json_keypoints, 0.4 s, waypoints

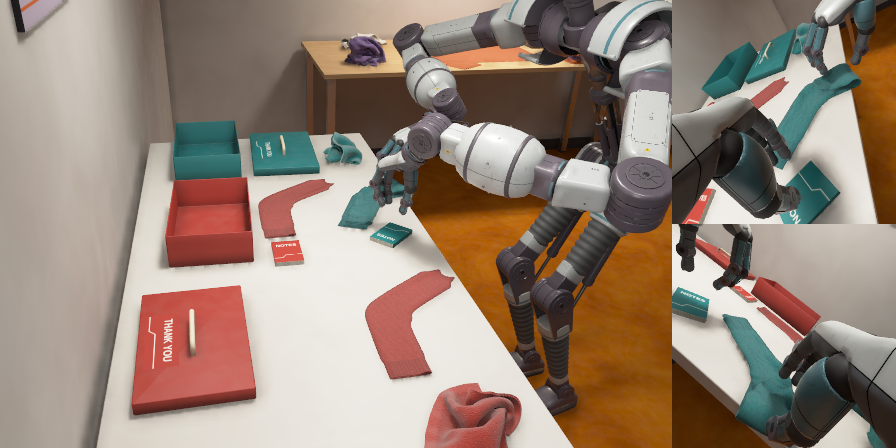R 532 -146 60, 30 3 -95, 95 11 30, 56, tips 21 20 153, 30 96 155, 5 96 155. L 651 100 93, 1 -1 -100, -34 94 -1, 41, tips 21 -28 154, 30 -88 155, 6 -89 155. Base. Camera 1267 1401 789, -29 -83 -47, -95 32 2
{"right": {"points": [496.6, -149.4, 174.2, 496.3, -150.2, 48.4, 567.9, -141.8, 70.9], "thumb": [21.2, 20.2, 153.3], "index": [30.0, 96.0, 154.9], "middle": [5.5, 96.3, 154.5]}, "left": {"points": [649.8, 100.7, 213.2, 640.7, 128.0, 92.8, 661.3, 71.0, 93.6], "thumb": [21.1, -27.6, 153.6], "index": [30.0, -88.3, 154.8], "middle": [6.0, -89.0, 154.6]}, "base": [0.0, 0.0, 0.000]}

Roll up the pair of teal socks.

{"right": {"points": [469.1, -152.0, 153.4, 486.4, -150.4, 30.1, 547.1, -143.9, 56.6], "thumb": [21.3, 23.8, 153.3], "index": [30.0, 91.6, 154.9], "middle": [5.5, 92.0, 154.5]}, "left": {"points": [649.3, 100.4, 212.2, 640.1, 127.9, 91.8, 660.7, 70.8, 92.5], "thumb": [21.3, -27.8, 153.6], "index": [29.9, -87.5, 154.7], "middle": [6.0, -89.1, 154.6]}}
